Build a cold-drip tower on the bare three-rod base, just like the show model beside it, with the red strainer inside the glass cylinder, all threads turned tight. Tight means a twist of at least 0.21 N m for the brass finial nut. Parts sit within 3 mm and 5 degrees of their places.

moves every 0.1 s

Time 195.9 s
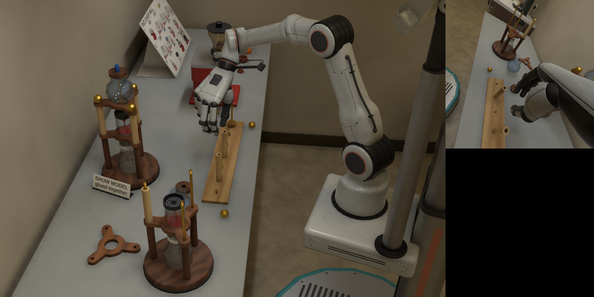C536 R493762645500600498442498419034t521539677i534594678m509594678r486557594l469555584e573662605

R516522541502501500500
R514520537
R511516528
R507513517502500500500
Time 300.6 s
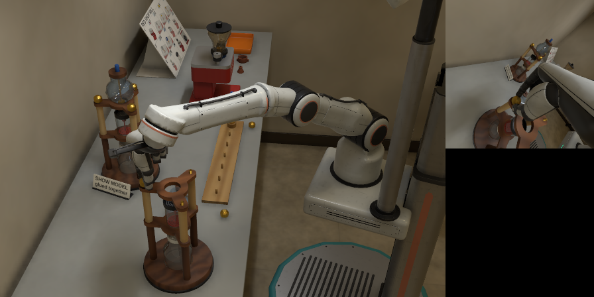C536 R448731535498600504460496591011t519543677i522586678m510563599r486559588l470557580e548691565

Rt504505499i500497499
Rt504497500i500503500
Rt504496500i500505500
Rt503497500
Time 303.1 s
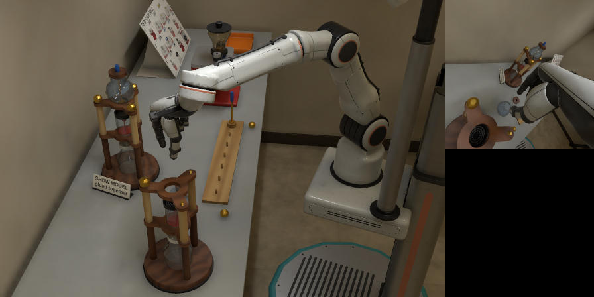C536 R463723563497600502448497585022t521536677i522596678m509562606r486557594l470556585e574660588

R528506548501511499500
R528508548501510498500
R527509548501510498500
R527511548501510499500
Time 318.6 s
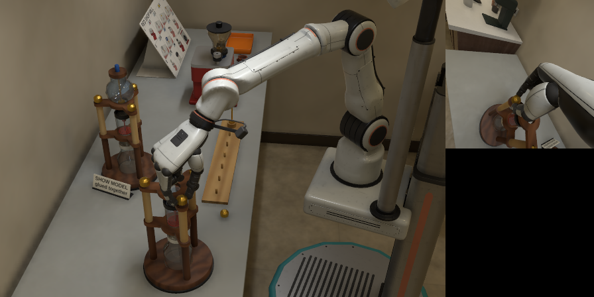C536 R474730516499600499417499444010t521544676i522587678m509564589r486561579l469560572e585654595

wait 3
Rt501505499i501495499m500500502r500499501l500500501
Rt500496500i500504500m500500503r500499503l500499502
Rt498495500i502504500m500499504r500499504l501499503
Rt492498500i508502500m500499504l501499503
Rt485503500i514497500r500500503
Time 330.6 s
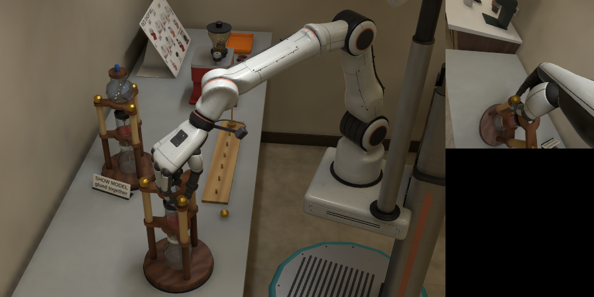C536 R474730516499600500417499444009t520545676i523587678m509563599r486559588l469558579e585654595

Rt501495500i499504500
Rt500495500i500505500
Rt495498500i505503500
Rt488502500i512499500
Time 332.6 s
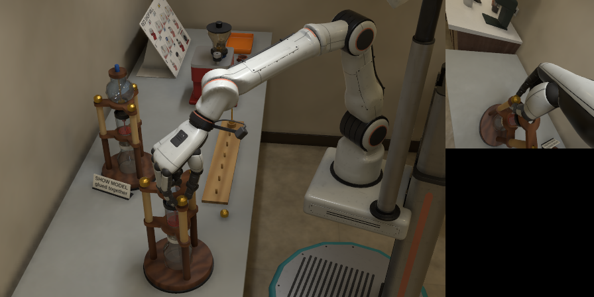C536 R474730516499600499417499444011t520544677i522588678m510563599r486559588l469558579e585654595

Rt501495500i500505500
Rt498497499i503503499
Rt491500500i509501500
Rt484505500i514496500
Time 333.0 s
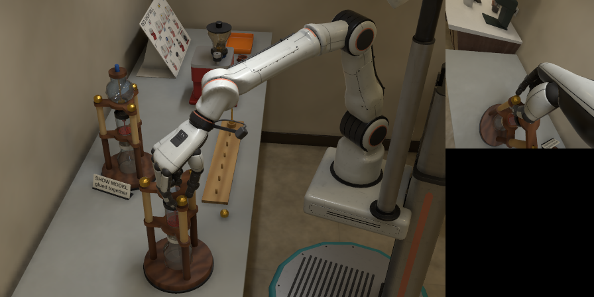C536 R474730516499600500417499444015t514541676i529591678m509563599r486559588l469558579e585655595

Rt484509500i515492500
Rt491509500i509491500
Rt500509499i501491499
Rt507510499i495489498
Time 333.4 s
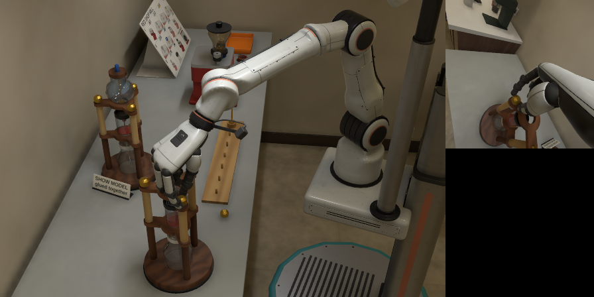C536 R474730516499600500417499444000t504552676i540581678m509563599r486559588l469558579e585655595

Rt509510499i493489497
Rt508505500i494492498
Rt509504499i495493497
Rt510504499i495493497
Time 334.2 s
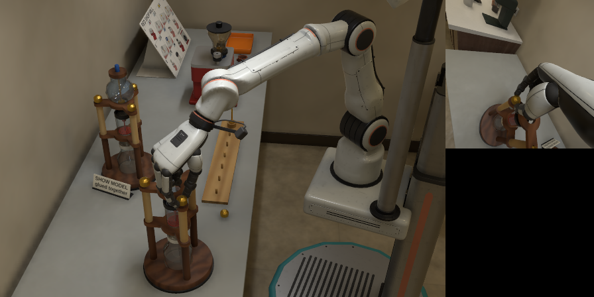C536 R474730516499600500417499444007t514546676i528586678m509563599r486559588l469558579e585655595

Rt511509497i495490497
Ri497490497
Rt503498500i498502500
Rt501495500i499505500
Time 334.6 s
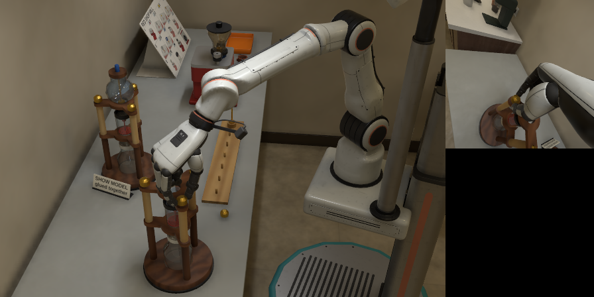C536 R473730516499600500417499444011t520543676i522588678m510563599r486559588l469558579e585655595

Rt499495500i501505500
Rt493498500i506502500
Rt487503500i513498500
Rt483508500i515493500
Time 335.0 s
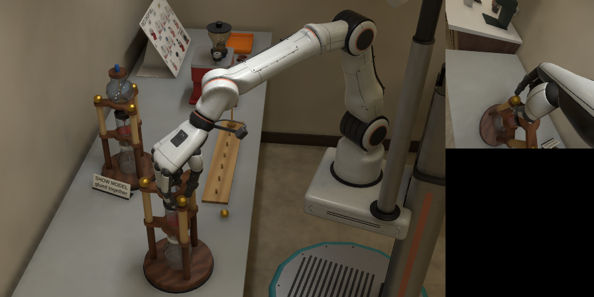C536 R474730516499600500417499444013t510542676i533590678m509563599r486559588l469558579e585654595

Rt488510500i511491500
Rt496509499i503491499
Rt505510499i497490498
Rt509511499i494489497
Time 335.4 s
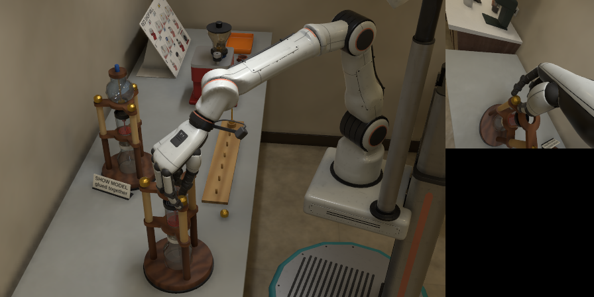C536 R474730516499600499417499444000t504553676i539581678m509563599r486559588l469558579e585655595

Rt509506500i494491498
Ri495492497
Rt510504499i495492497
Rt510504498i494492496
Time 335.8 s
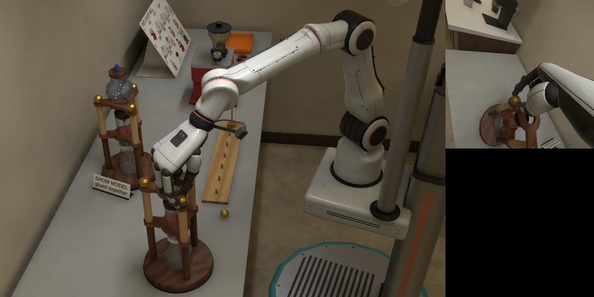C536 R474730516499600499417499444000t507552676i535583679m509563599r486559588l469558579e585655595

Rt512504498i493492496
Rt512505498i493492496
Rt512507498i493491497
Rt512508497i494490496
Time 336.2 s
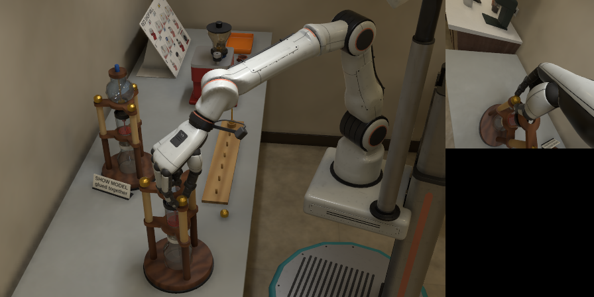C536 R473730516499600499417499444008t515546676i526587678m509563599r486559588l469558579e585655595

Rt510510497i496490497
Rt504499500i497501500
Rt501496500i499504500
Rt501495500i500505500
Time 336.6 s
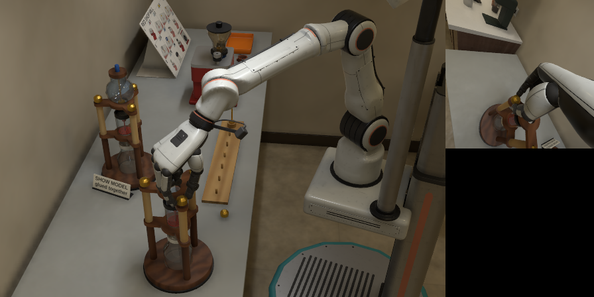C536 R474730516499600499417499444013t520542676i522590678m510563599r486559588l469558579e585654595

Rt497497500i504503500
Rt489501500i510499500
R501500501t484506500i515494500
Rt485509500i514491500
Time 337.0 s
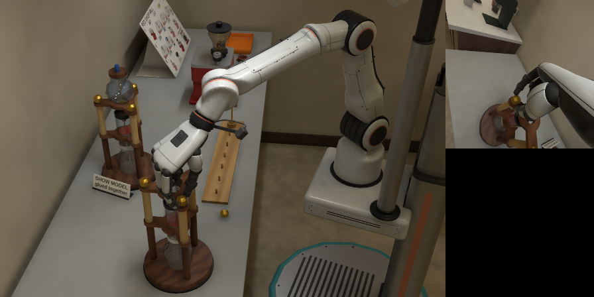C536 R474730516499600500417499444013t509542677i533589678m509563599r486559588l469558579e585655595

Rt493509499i508492499
Rt502510499i500491498
Rt508511499i494489497
Rt508510499i493489497
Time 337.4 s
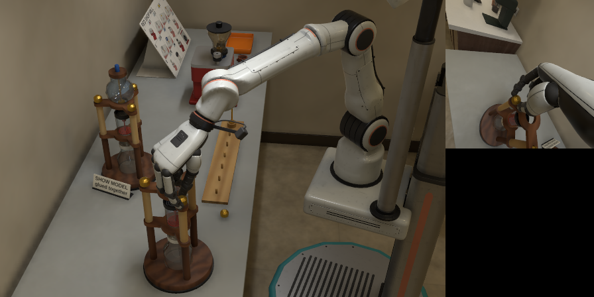C536 R474730516499600500417499444000t505553676i539580678m509563599r486559588l469558579e585655595

Rt509505500i495492498
Rt509504499i495493497
Rt510504499i494493497
Rt511504498i493493496
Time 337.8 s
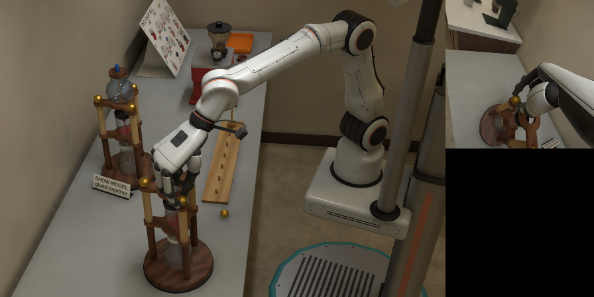C536 R474730516499600499417499444002t509550676i534583678m509563599r486559588l469558579e585655595

Rt512505498i493492497
Rt512507497i493492496
Rt511508497i494491497
Rt510510497i495490497
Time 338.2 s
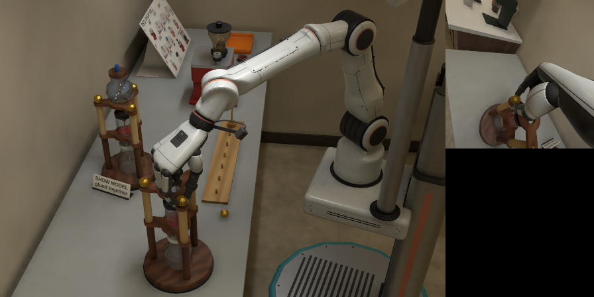C536 R474730516499600500417499444009t518545676i525587678m509563599r486559588l469558579e585655595

Rt508511497
Rt502497500i498503500
Rt501495500i500505500
Rt498496500i501505500
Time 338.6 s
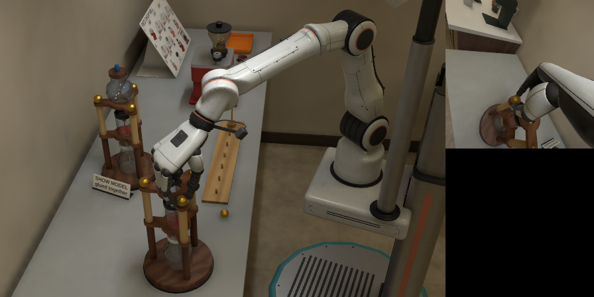C536 R474730516499600499417499444014t521541676i522590678m510563599r486559588l469558579e585654595

Rt492499500i507502500
Rt485504500i513497500
Rt484508500i516492500
Rt489509500i510491500
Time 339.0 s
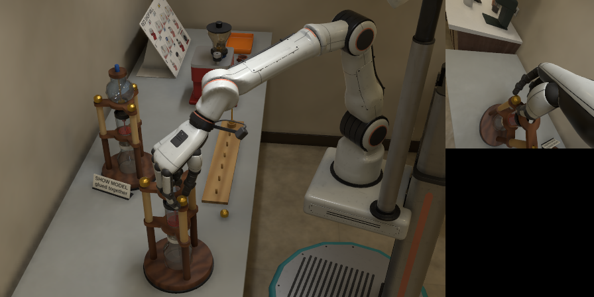C536 R474730516499600500417499444010t506544677i536588679m509563599r486559588l469558579e585654595

Rt498509500i502491499
Rt506511499i496490498
Rt509511498i494488496
Rt509505499i495491497
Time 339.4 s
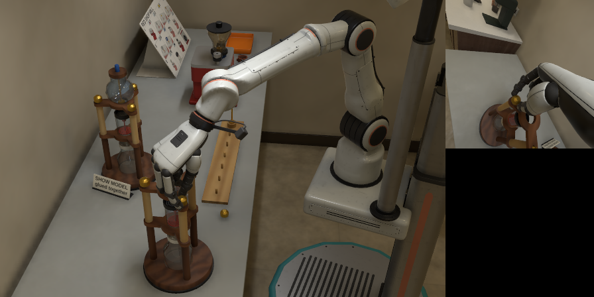C536 R474730516499600499417499444000t505554676i538581678m509563599r486559588l469558579e585655595

Ri495492497
Rt510504499i494492497
Rt511504499i493493497
Rt512504498i493492496
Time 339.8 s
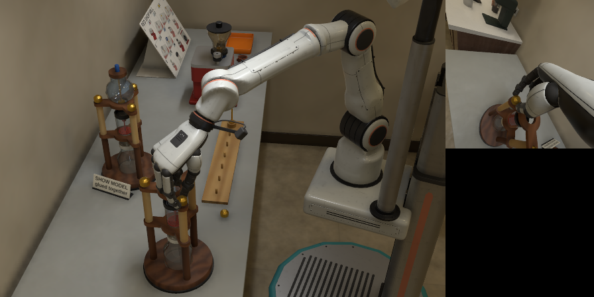C536 R473730516499600499417499444003t509550676i533584679m509563599r486559588l469558579e585655595

Rt512506498i493492496
Rt512507497i493491496
Rt511509497i494490496
Rt510510497i497489497
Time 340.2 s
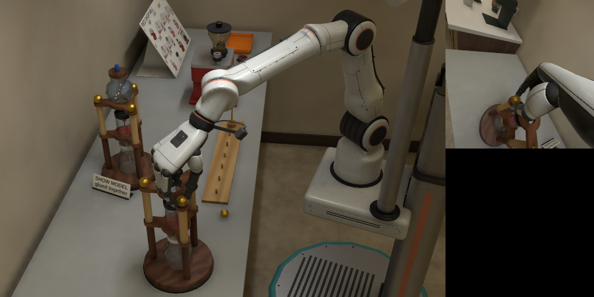C536 R473730516499600499417499444009t518545676i524587678m509563599r486559588l469558579e585655595

Rt503498500i498501500
Rt501495500i499504500
Rt500495500i500504500
Rt495497500i505502500
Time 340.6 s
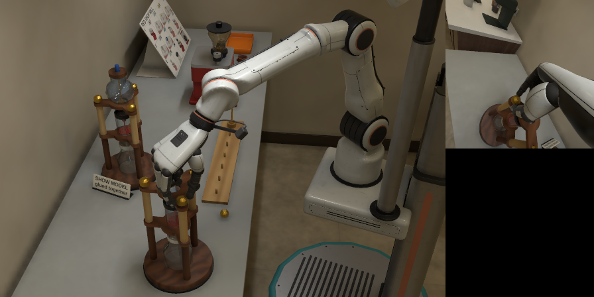C536 R474730516499600499417499444016t521540676i523591678m510563599r486559588l469558579e585654595

Rt488502500i512499500
Rt483507500i515494500
Rt486509500i513492500
Rt494509499i505491499
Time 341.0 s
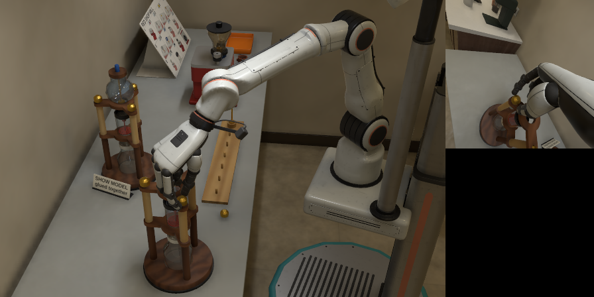C536 R474730516499600500417499444005t502547676i540584678m509563599r486559588l469558579e585654595

Rt503510499i498490498
Rt509511499i494489497
Rt510507500i494491498
Rt509505500i495492498
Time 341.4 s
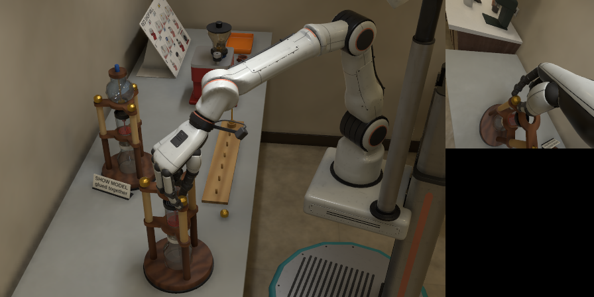C536 R474730516499600499417499444000t506553676i537581679m509563599r486559588l469558579e585655595

Rt509504499i495493497
Rt509504498i494492496
Rt510505498i493493496
Rt512506498i493492497
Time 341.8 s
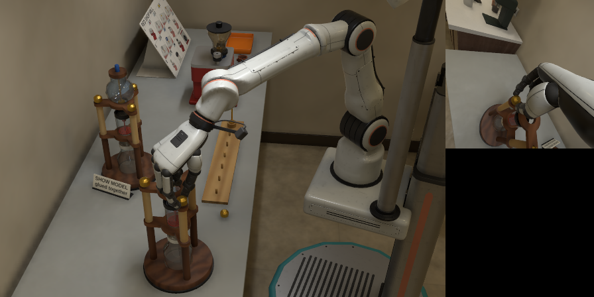C536 R474730516499600499417499444004t511548676i532585678m509563599r486559588l469558579e585655595

Rt512507498i493492497
Rt512508497i494491496
Rt510510497i495490497
Rt504499500i496501500
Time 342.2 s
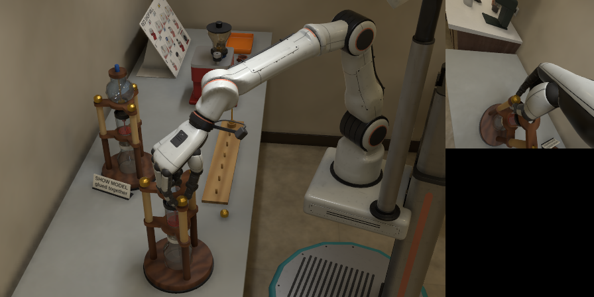C536 R474730516499600500417499444009t520545676i522587678m509563599r486559588l469558579e585655595

Rt502497500i499503500
Rt501495500i500505500
Rt498497500i503504500
Rt490500500i509501500
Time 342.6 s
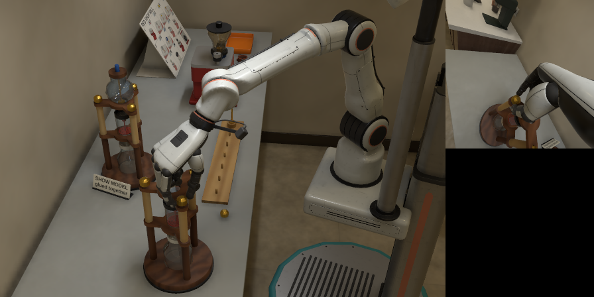C536 R474730516499600500417499444016t519540677i524592678m509563599r486559588l469558579e585654595

Rt484505500i514495500
Rt484509500i515491500
Rt491509499i509491499
Rt500510499i501491498
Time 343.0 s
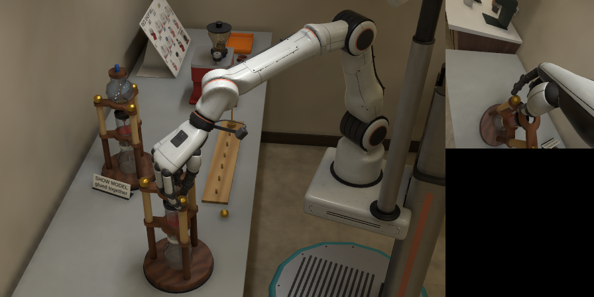C536 R474730516499600500417499444002t502549676i541582678m509563599r486559588l469558579e585655595

Rt507510499i495490498
Rt509510499i493488497
Rt509505500i494491498
Rt509504500i495492497
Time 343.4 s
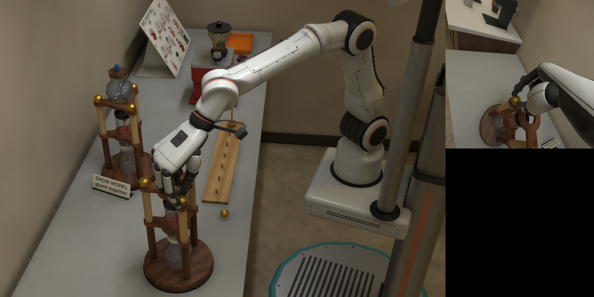C536 R474730516499600499417499444000t505553676i538581679m509563599r486559588l469558579e585655595

Rt510504499i494493497
Rt511504498i493493496
Rt512505498i493492496
Rt513506497i493491496
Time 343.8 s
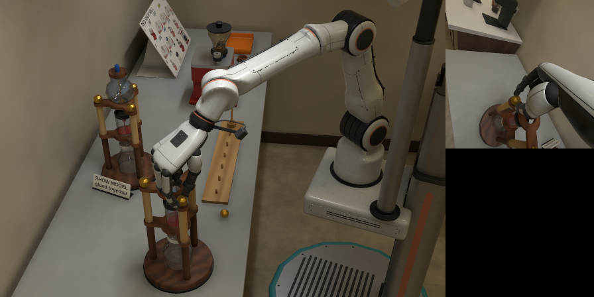C536 R473730516499600499417499444005t511548676i530586678m509563599r486559588l469558579e585655595

Rt512507497i493491496
Rt511509497
Rt509511497i498489497
Rt502498500i498502500
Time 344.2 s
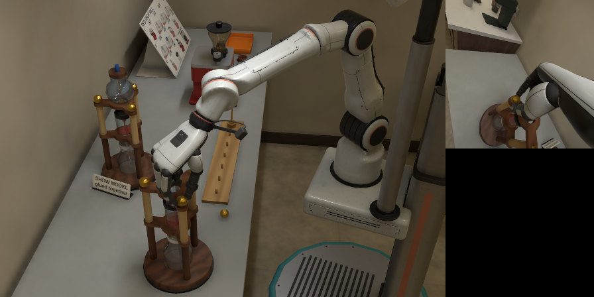C536 R473730516499600499417499444009t521545676i523587678m509563599r486559588l469558579e585654595

Rt501495500i499505500
Rt499495500i501504500
Rt494498500i507502500
Rt487503500i513497500
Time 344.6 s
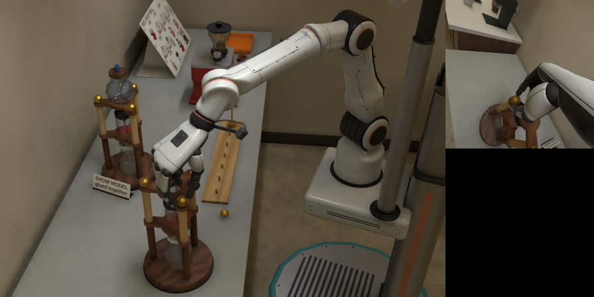C536 R474730516499600499417499444016t519540676i525591678m509563599r486559588l469558579e585654595

Rt483508500i515493500
Rt488510500i511491500
Rt496509499i503492499
Rt505510499i497490498
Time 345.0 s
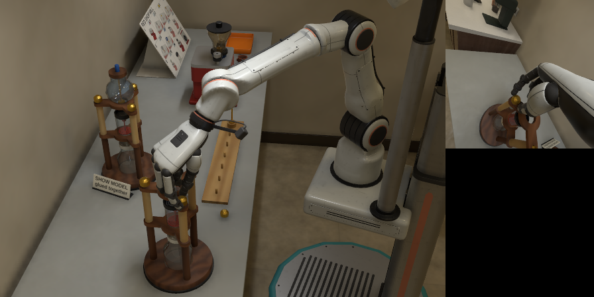C536 R474730516499600500417499444000t503551676i540582678m509563599r486559588l469558579e585655595

Rt509510499i494489497
Rt509506500i495491498
Rt509504500i495492498
Rt509504499i494493497
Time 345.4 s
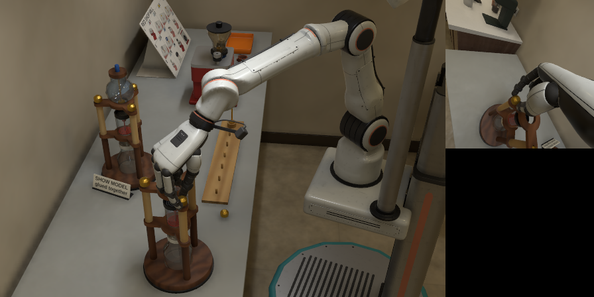C536 R474730516499600499417499444000t507552676i537582679m509563599r486559588l469558579e585654595

R501500501t510504498i493493496
Rt511505498i493492496
Rt511506498i493492497
Rt512508498i494492497
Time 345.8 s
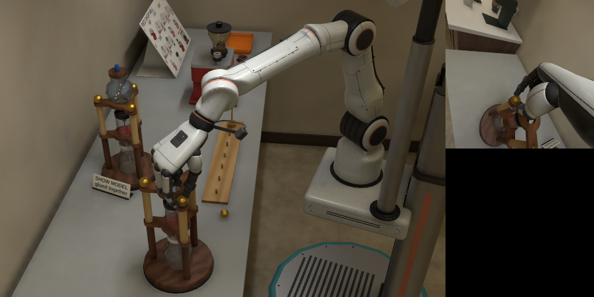C536 R474730516499600499417499444007t513546676i529586678m509563599r486559588l469558579e585655595

Rt511509497i494491497
Rt510510497
Rt504499500i497501500
Rt502496500i499504500
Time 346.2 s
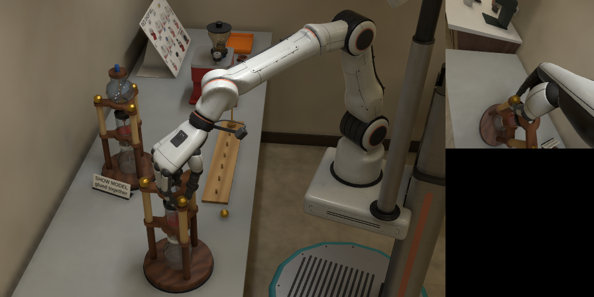C536 R474730516499600500417499444011t520543677i522588678m509563599r486559588l469558579e585655595

Rt501495500i500505500
Rt497497499i504503499
Rt489501500i510500500
Rt484506500i515495500
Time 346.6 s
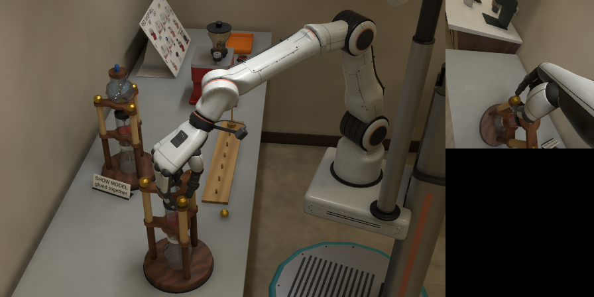C536 R474730516499600500417499444015t513541676i530590678m509563599r486559588l469558579e585655595

Rt485509500i514492500
Rt493509499i507491499
Rt502510499i499491498
Rt508511499i494489498
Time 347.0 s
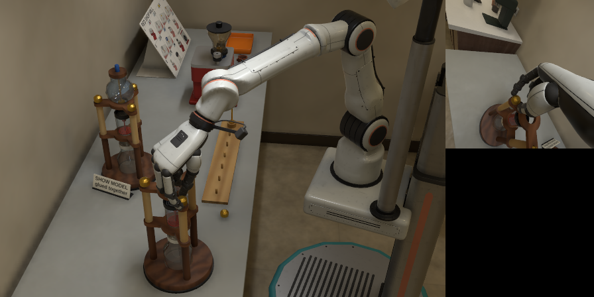C536 R474730516499600499417499444000t504552676i540581678m509563599r486559588l469558579e585655595

Rt508510499i493489497
Rt509505500i495492498
Ri495493497
Rt510504499i494493497
